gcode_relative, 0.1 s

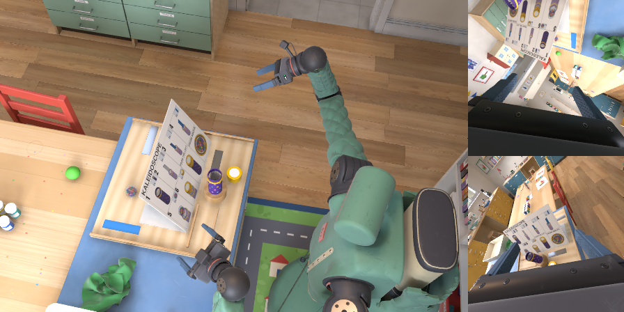R 447 -499 413, 86 19 -48, -1 -93 -37, 110. L 560 131 398, 66 -59 -46, 48 80 -35, 110. Base. Camera 392 584 1744, 6 -49 -87, -99 -15 2

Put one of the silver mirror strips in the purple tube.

T1 G91 G1 X-0.3 Y0.4 Z0.3
T2 G91 G1 X-0.3 Y0.4 Z0.1
M100 (base) -4.5 -8.4 0.6
